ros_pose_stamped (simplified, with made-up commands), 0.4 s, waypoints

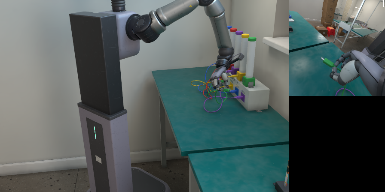R 229 -461 132, -14 -47 -87, -96 29 0, 0, tips 15 30 91, 16 44 92, 6 37 55, -8 35 49. Base. Camera -905 -1135 653, 64 67 -38, 71 -71 -5
pose: {position: {x: 0.2294, y: -0.4610, z: 0.1318}, orientation: {x: 0.574, y: -0.778, z: 0.150, w: 0.204}}
gripper: {position: 0.0000}
thumb: {thumb_x: 0.0147, thumb_y: 0.0299, thumb_z: 0.0907}
index: {index_x: 0.0163, index_y: 0.0443, index_z: 0.0919}
middle: {middle_x: 0.0057, middle_y: 0.0373, middle_z: 0.0553}
ring: {ring_x: -0.0084, ring_y: 0.0352, ring_z: 0.0491}
base: {forward: 0.0000, left: 0.0000, turn_left: 0.000}

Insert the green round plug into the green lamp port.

pose: {position: {x: 0.2896, y: -0.4382, z: 0.1369}, orientation: {x: 0.764, y: -0.597, z: 0.193, w: 0.150}}
gripper: {position: 0.0003}
thumb: {thumb_x: 0.0155, thumb_y: 0.0338, thumb_z: 0.0887}
index: {index_x: 0.0164, index_y: 0.0405, index_z: 0.0900}
middle: {middle_x: 0.0057, middle_y: 0.0373, middle_z: 0.0549}
ring: {ring_x: -0.0084, ring_y: 0.0353, ring_z: 0.0489}
base: {forward: 0.0001, left: 0.0000, turn_left: 0.000}
